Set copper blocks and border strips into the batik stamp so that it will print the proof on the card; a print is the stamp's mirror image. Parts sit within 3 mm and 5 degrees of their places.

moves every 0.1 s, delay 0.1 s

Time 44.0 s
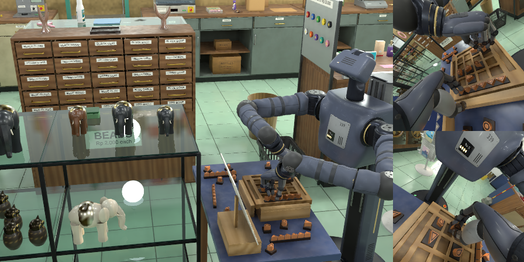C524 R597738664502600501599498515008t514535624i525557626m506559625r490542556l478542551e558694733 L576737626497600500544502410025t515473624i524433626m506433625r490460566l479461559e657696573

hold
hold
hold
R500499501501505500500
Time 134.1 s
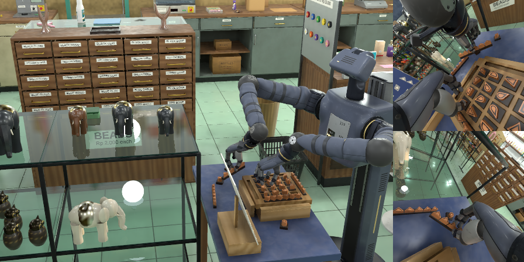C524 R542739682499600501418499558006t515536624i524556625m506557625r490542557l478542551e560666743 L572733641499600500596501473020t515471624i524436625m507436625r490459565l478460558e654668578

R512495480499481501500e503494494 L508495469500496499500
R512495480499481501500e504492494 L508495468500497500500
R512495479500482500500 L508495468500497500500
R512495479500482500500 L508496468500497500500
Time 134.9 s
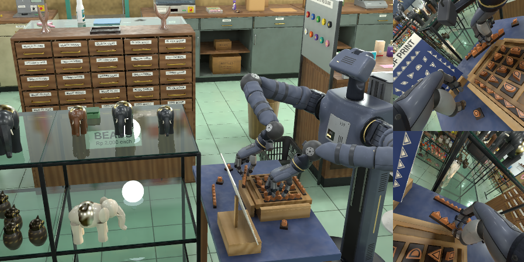C524 R553735663498600500400498506006t515536624i524556625m506557625r490542556l478541551e562663736 L579729613500600500598500482020t515471624i524436625m507436625r490460566l479460559e675672571

R515503473499484500500e503501486 L505497479
R510509482500489500500 L504498485500499500500
R505512492500494500500t500509497i499496499r500501500 L502498491
R502509498t500508498i499497499 L501499497
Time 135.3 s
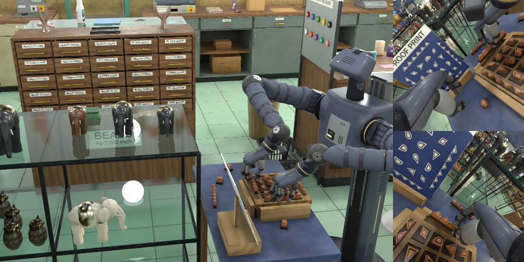C524 R559738653498600500401498486006t515536624i524556625m506557625r490542556l478541551e563664731 L581728604500600500599500484020t515471624i524436625m507436625r490460566l479460559e679673570

R500503500499499500500t500507498
hold
hold
R500500501501499501500
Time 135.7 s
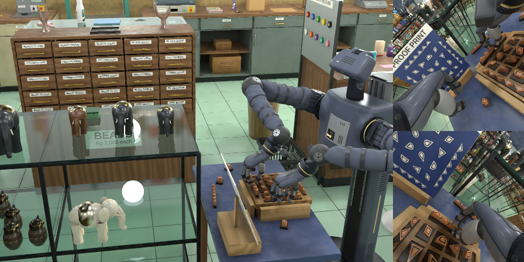C524 R559739653498600499401498484005t515536624i523556625m506557625r490543556l478541551e562665731 L581728604500600500599500484020t515471624i524436625m507436625r490460566l479460559e679673570

R500501502501497501500
R500503502
R500504501
R500504499
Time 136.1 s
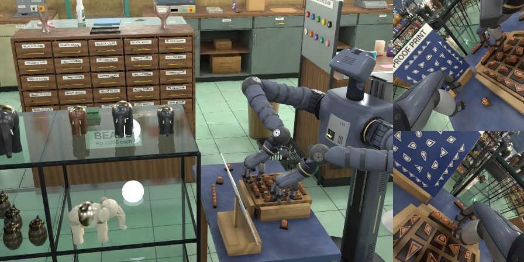C524 R559740654497600500402497481005t515536624i523556625m506557625r490543556l478541551e562665731 L581728604500600500599500484020t515471624i524436625m507436625r490460566l479460559e679673570

R500504499
R500504501
R500504502
R500504501
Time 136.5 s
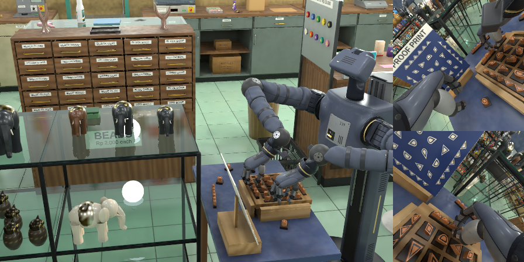C524 R559742654497600500402497481005t515536624i523556625m506557625r490543556l478541551e562666731 L581728604500600500599500484020t515471624i524436625m507436625r490460566l479460559e679673570

R500504500
Rt499509497
hold
R500501500t499510497i500497499m499495498r500500499
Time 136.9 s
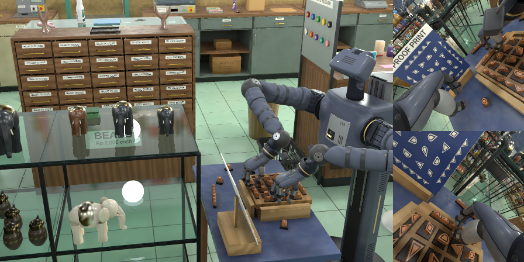C524 R559743654497600500402497481005t515536624i523556625m506557625r490543556l478541551e562667731 L581728604500600500599500484020t515471624i524436625m507436625r490460566l479460559e679673570

hold
Rt500507498m500496498
R500500501t500502500i500499500m500499500r500500501
R500499500t500499500i500501500m500501500
R500499500t500498500i500502500m500502500
R500497500t500497500i500504500m500503500 L499499500
R500490500t500496500i500505500m500504500 L496493504
R499484503t500495500i500506500m500506500r500498503l500499501 L490488510
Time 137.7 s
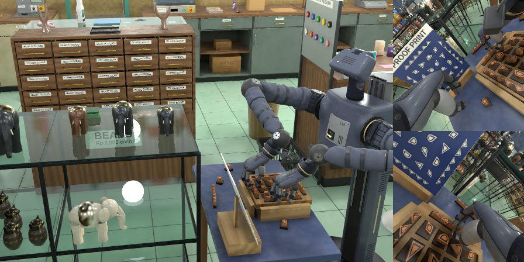C524 R559741654497600500402497481013t515532624i523560625m506560625r490543557l478542551e562666731 L581727605500600500599500484020t515471624i524436625m507436625r490460566l479460559e679673570

R495482518r500499503l501498505e500486520 L478487521500499500500
R491484533i500503501r500497504l500499504e497486535 L467490531500498500500
R487493543500501499500r500497504l500499503e495493544 L461492538500498500500
R486503548i500501500r500498503l500500502e495500548 L459493539500498500500
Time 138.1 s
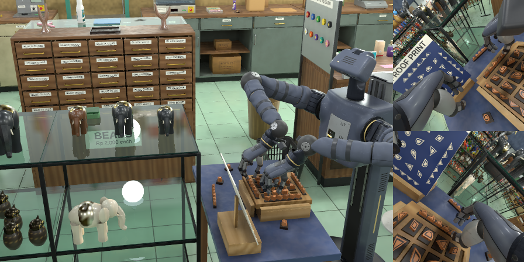C524 R555735666497600500402497482021t515529624i523565626m506565625r490539562l478540555e561661744 L568722616500600500599500487020t515471624i524436625m507436625r490460566l479460559e663667575

R486508549500501499500r500500502e498503549 L460494538500497500500
R486508548r500500502l501500502 L461494537500497501500
R487508548500501499500r500500502 L461494537500497501500e456492529
R487508548l500500502 L460494537500497501500e457492533
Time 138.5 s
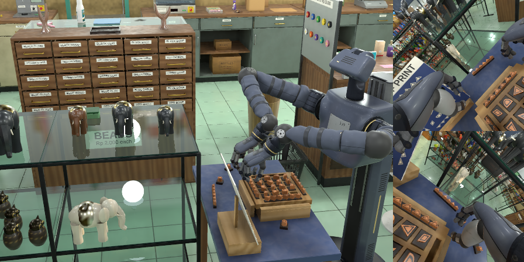C524 R549739687498600500401498483021t515528624i523565625m506565625r490539564l479539558e561664767 L551720633500600500600500491020t515471624i524436625m507436625r490460566l479460559e642662586

R486508548501501500500r500501501 L460494538500497500500e459494536
R486508548500502500500r500501501 L461494538500497500500e460498539
R486508548 L461495537500497501500e463501541
R487510547500501499500e521522551 L462499536500497501500e466505542
